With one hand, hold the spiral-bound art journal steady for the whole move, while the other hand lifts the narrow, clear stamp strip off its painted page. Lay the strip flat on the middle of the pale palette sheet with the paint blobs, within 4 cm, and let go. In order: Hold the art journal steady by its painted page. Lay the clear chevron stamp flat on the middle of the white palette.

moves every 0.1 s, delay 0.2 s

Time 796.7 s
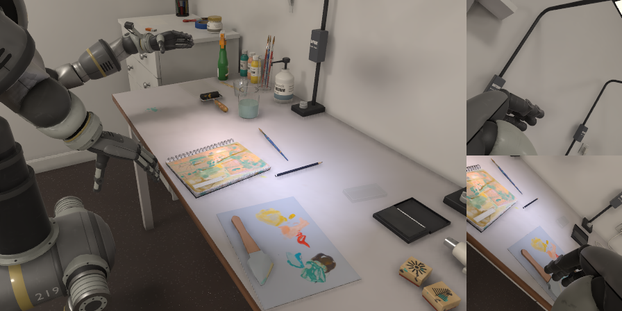C531 R450596388500600500588500547081t513490603i518589604m503590605r489590602l476588586e400488343 L454574544552510415417531453081t513510603i518411604m503411605r489410602l476412586e347603535

hold
Rm500499500
Ri498500500m500484499r500491501l500498501
Ri496500500m500463488r500464495l502480506
Ri496500500m501452468r502446473l505455497
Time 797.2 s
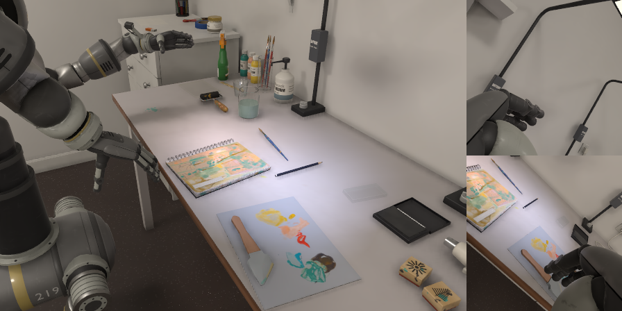C531 R450596388500600500588500547081t513490603i517589604m503586605r489588602l476587586e400488342 L454574544552510415417531453081t513510603i518411604m503411605r489410602l476412586e347603535

Ri497500500m502464463r502456456l506448473
Rm502483472l504466460
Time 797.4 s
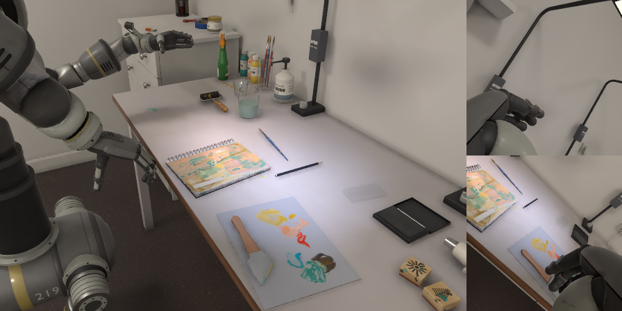C531 R450596388500600500588500547069t513490603i514589604m504553593r489554597l478567591e400488342 L454574544552510415417531453081t513510603i518411604m503411605r489410602l476412586e347603535

Rm501496488
Rm500499494l500500487
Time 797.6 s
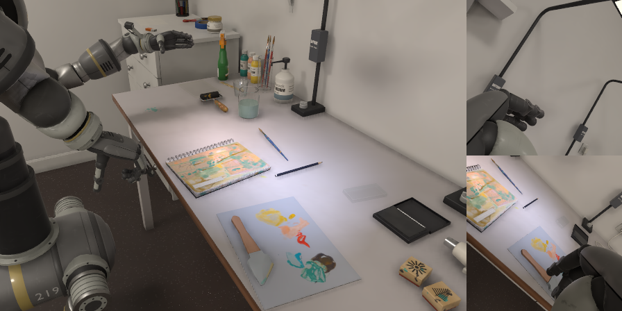C531 R450596388500600500588500547061t513490603i513589604m505537569r491533564l482532565e400488342 L454574544552510415417531453081t513510603i518411604m503411605r489410602l476412586e347603535

Rm500500496r500500495l500501495
R502503506500497499500t500503501i500497501 L502504497502500500500t500497501i500503501m500504500r500504500l500503501
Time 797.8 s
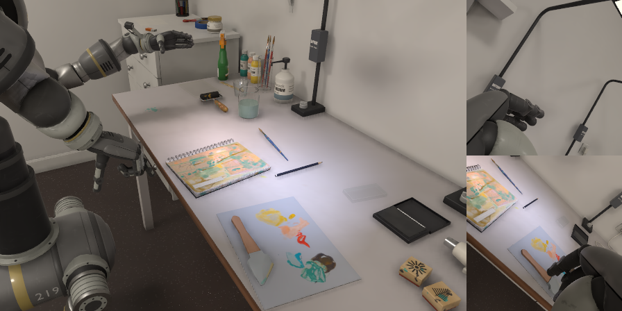C531 R450596388500600500588500547061t513489603i513589604m505537565r491533559l482532552e400488342 L454574544552510415417531453081t513510603i518411604m503411605r489410602l476412586e347603535

R506509515499492496500t500507501i500493501 L505510491506499500500t500496501i500505501m500505500r500505500l500503502
R510514524498488494500t500509499i500490498 L508516486509498501500t500495501m500505500r500505500
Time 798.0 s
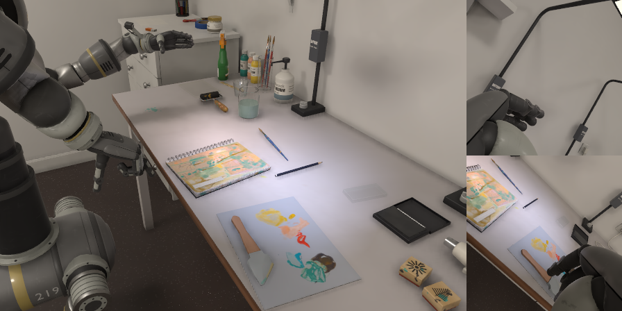C531 R450597389501600500587500549060t513490603i513588604m505537563r491533556l482533550e401489342 L454575544552511415417532453081t513510603i518411604m503411605r489411602l477413586e347603535

R513516530498485493500t500511494i500490493 L510520482512498501500t500495500i500505500m500505500r500505500
R514517533498484492500t500511489i500491489 L511522480513498500500t500494500i500505500m500505500r500505500l500502501
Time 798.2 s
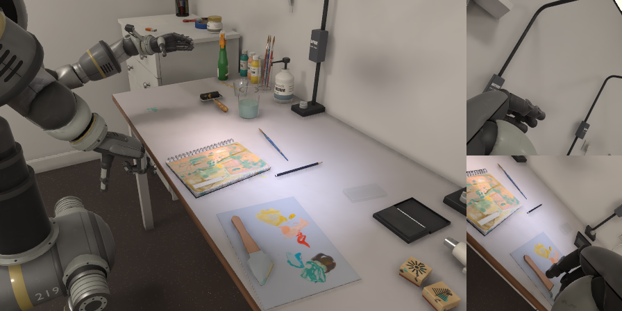C531 R452600394505600499583497556051t513496604i513581605m505537563r491533555l482533550e406494341 L456578541553517417418534454079t513506604i518416605m503415605r490415602l476415587e347604534

R514518533498483491500t500511488i500491489 L512524479514497500500t500495500i500505500m500505500r500505500l500504502
R514517534498483491500t500510491i500491493 L513525477514497501500t500494500i500505500m500505500r500505500
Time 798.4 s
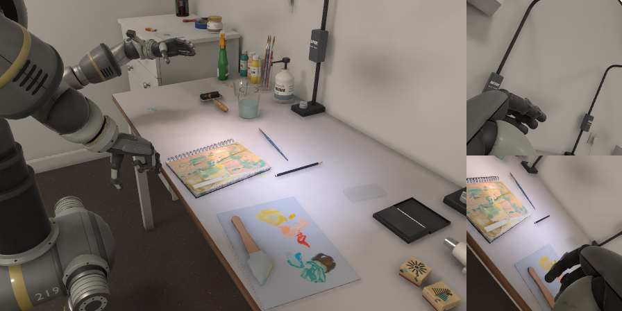C531 R456603401511599498575493566040t513503599i513574599m505537563r491533555l482533550e413500341 L458583537554525420419539457072t513503604i518419605m503418605r490418602l476415588e347605532

R514516534498482491500t501510496i501490497 L513525476515498501500t500494500i500505500m500505500r500505500
R514516534498482491500t501510498i501490499 L513525476515498501500t500495500i500505500m500505500r500505500l500503501
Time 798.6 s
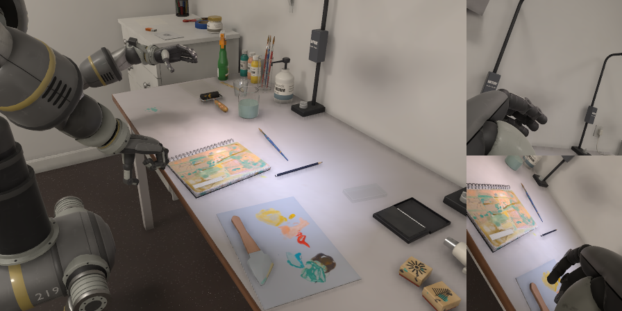C531 R459607408517598498565490575030t513510592i513568592m505537563r491533555l482533550e419508341 L461589532556533424419543459066t513500604i518422605m503421605r490421602l476418589e348606529

R513516533498483491500t501505500i501495500 L513525476514497501500t500494500i500505500m500505500r500505500l500503501
R513515532498483492500i500496500 L513525475514497501500t500495500i500505500m500505500r500505500e502502492
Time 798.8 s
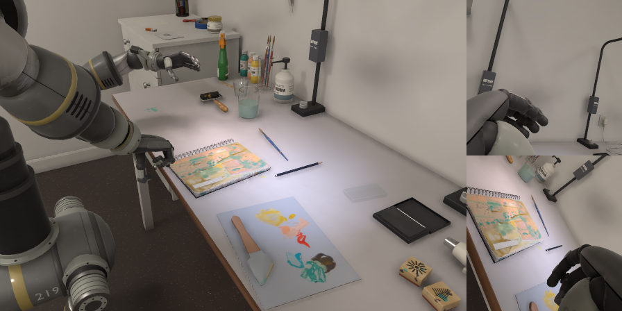C531 R462610415524597499554487583021t514516591i514562592m505537563r491533555l482533550e423516341 L463595527557542429420547463059t513496604i518425605m503424605r490424602l477419590e348607527

R513515532498483492500 L514525475514497501500t500495500i500505500m500505500r500505500l500503501e502500498
R513515532498482491500 L514525475515498500500t500495500i500505500m500505500r500505500l500506502e504501496
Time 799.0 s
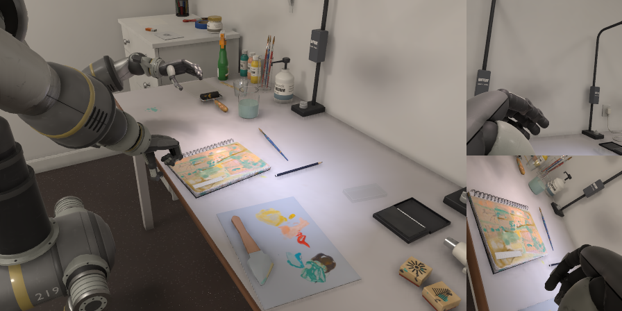C531 R465614422530596501543486589018t514518591i514560592m505537563r491533555l482533550e427524342 L466600522558549435420550466053t513493604i518428605m503427605r490427602l477421590e349607525

R513515531497482491500t500502500 L514526475515498500500t500496500i500505500m500505500r500505500l500509501e506501495
R513514529497482491500t500501499i501497499m500500499 L514526474514497501500t500496500i500505500m500505500r500505500e507500497
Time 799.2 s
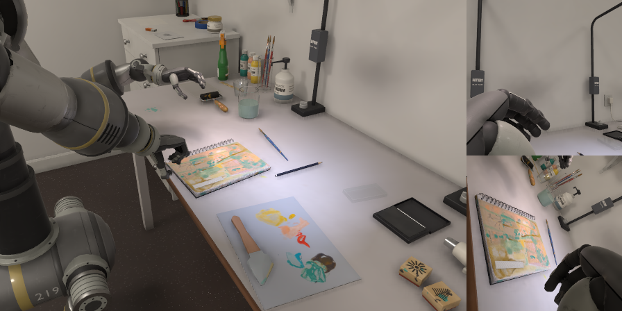C531 R468617429535594504530485594017t514518591i514559592m505537563r491533555l482533550e428534343 L469606517559556442421553471048t513491604i518431605m504430605r490430602l477424591e349607524

R512513529498482491500i500500499m500500499 L514527474514497501500t500496500i500505500m500505500r500505500l500505500e508501493
R512513528498482491500i500500499m499500500 L514528473514498501500t500496500i500505500m500505500r500505500l500505500e511503481
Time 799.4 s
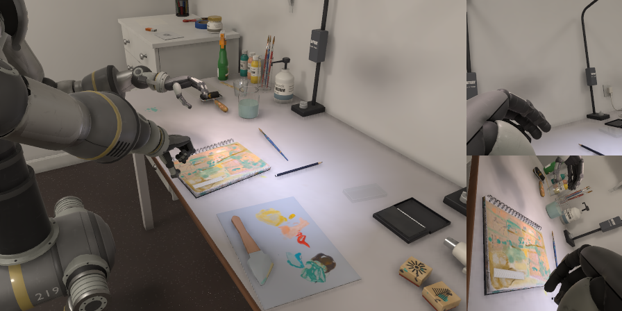C531 R471620435540591507517486598016t514519591i514558592m505537562r491533555l482533550e430542345 L472612512560562449421556475042t513488604i518434605m504433605r490433602l477430592e351607523

R512514527498482491500t500501500i500502500m500500501 L515529473514498501500t500496500i500505500m500505500r500505500l500506500e513504471
R511514525497482491500i500501501 L514529473514497501500t500496500i500505500m500505500r500505500l500505500e513504468
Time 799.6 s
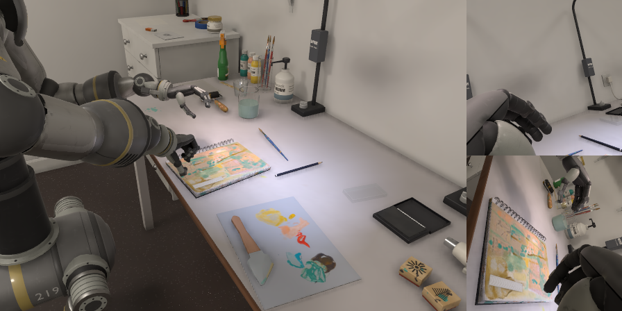C531 R474623441545589511503486599016t514519590i514558591m505537562r491533555l482533550e432548349 L475618506560567457421558479037t513486604i517437605m504436605r490436602l477432592e353608520

R510514523497483491500 L513529475513497501500t500496500i500505500m500505500r500505500l500505500e512503469
R509515521498483491500 L512527479512498500500t500496500i500505500m500505500r500505500l500506500e512501473
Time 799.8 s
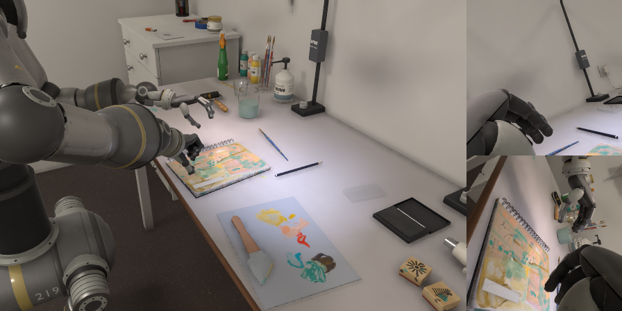C531 R476626447548586515489488599015t514520590i514559591m505537563r491533555l482533550e436552353 L478624501561571465421559484032t513484604i517440605m504439605r490439602l477436592e356609513

R508516519498482491500 L510526482510498500500t500496500i500505500m500505500r500505500e511499479
R507515516498483492500 L507523486508499501500t500496500i500505500m500505500r500505500l500505500e509498488
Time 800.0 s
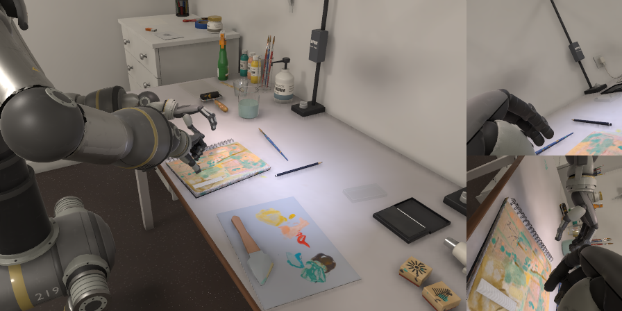C531 R479629452552583520476491597015t514520590i514559592m505537563r491533555l482533550e441553358 L481630496561574473421561488026t513481604i517443605m504442605r490442602l477439592e358609507

R506515513498484492500 L505520490505499501500t500496500i500505500m500505500r500505500l500505500e508498496
R504515509498487493500 L504517494503499500500t500495500i500506500m500505500r500505500l500505500
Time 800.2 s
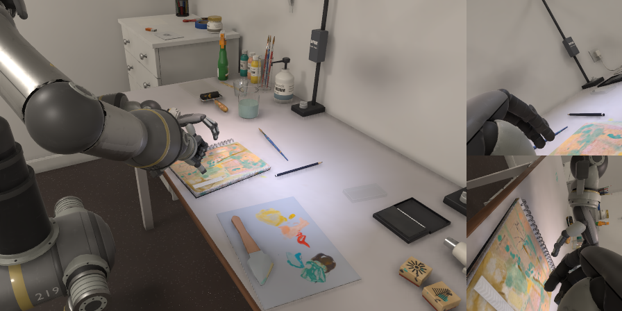C531 R480632455554580526464494593015t514520590i514559592m505537563r491533555l482533550e446551363 L483635493561576478421561491021t513479605i517446605m504445605r490445602l477442592e360609505

R503516505498490495500 L502514497t500495500i500506500m500505500r500505500l500505500
R501512502498493497500 L500508499501500500500t500495500i500506500m500505500r500505500l500505500
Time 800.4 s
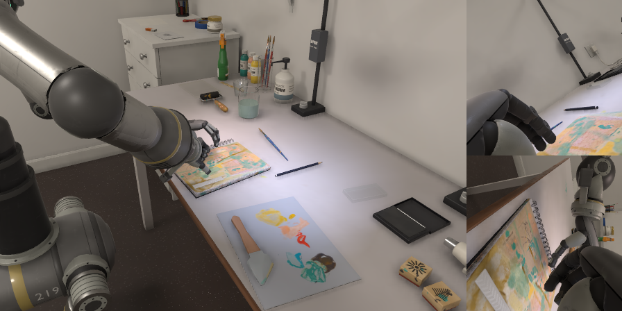C531 R481634457555578530456497590015t514520590i514559592m505537563r491533555l482533550e449550366 L483638492561577480421561492017t513478605i517448606m504447605r490447602l477445592e361608504

R500505501499497499500 Lt500495500i500506500m500505500r500505500l500505500
R499501500 Lt500495500i500505500m500505500r500505500l500505500
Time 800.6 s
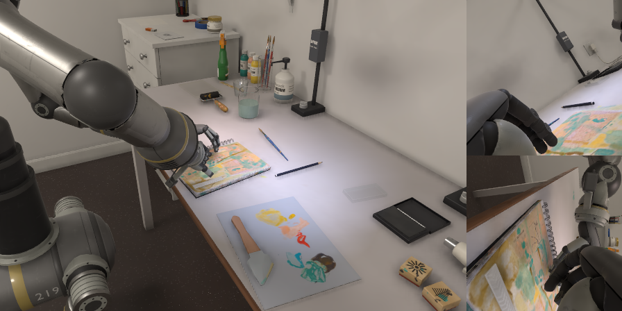C531 R482638458556577532449500586015t514520590i514559592m505537563r491533555l482533550e454548372 L484641491561577481421561492009t513474605i517453606m504451605r490451602l477448592e362608505

L500500500t500495500m500505500r500505500l500505500
Lt499495500m500504500r500504500l500505500
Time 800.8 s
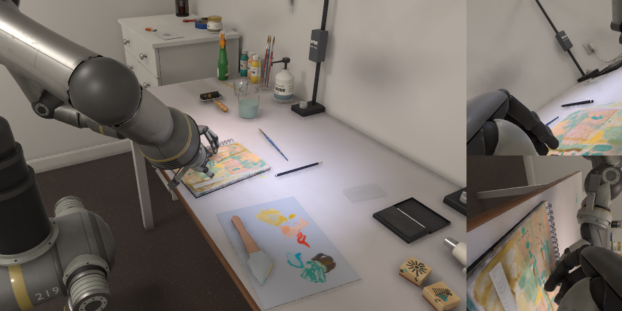C531 R482638458556577532449500586015t514520590i514559592m505537563r491533555l482533550e454548372 L483641491561577481421561492004t513471605i518456606m504454606r490454602l477452592e362608505

L501504500t499495500
L501509500t500495500i500501500
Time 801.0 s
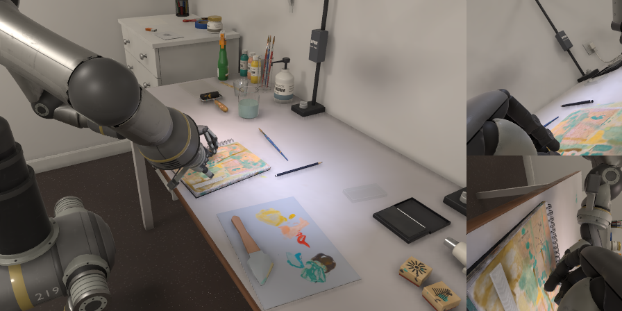C531 R482638458555577532449500586015t514520590i514559592m505537563r491533555l482533550e454548372 L484641491561577481421561492000t513468605i518457606m504457606r490457602l477455592e362608505

L500511501t501491497i500506498m500503499
L500508501t502484493i499509496m500504497
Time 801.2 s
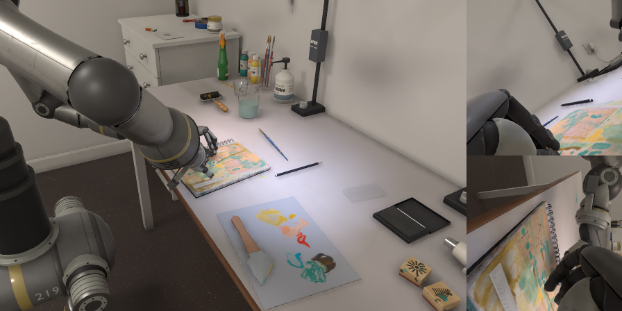C531 R482638458555577532449500586015t514520590i514559592m505537563r491533555l482533550e454548372 L484643491561577481421561492000t512466605i518457606m504458606r490458602l477456592e363608505

L499506500t502482491i499512495m500506497
Lt502482491i498516493m501507497r500504500l500503500
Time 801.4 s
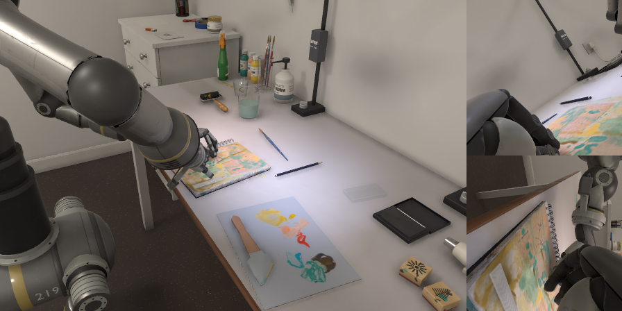C531 R482638458555577532449500586015t514520590i514559592m505537563r491533555l482533550e454548372 L484644492562576481421561492000t513463604i518457606m503458605r490458602l477456592e363608506

Lt502488495i498512495m501506498r500502499l500504500
Lt501495499i498508497m500504499
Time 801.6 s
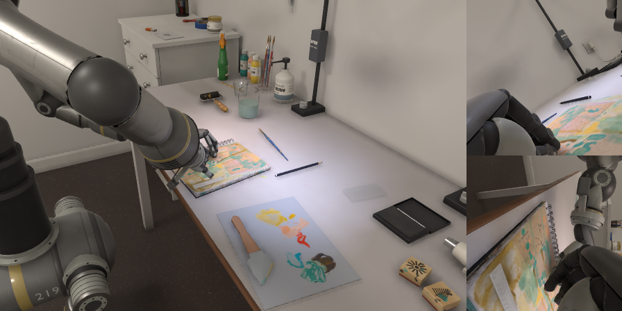C531 R482638458555577532449500586015t514520590i514559592m505537563r491533555l482533550e454548372 L484644492562576481422562492000t512461603i519458606m503458605r490458603l477457592e363608506

Lt502497499i499508497m499503499r500503499
Lr500501500
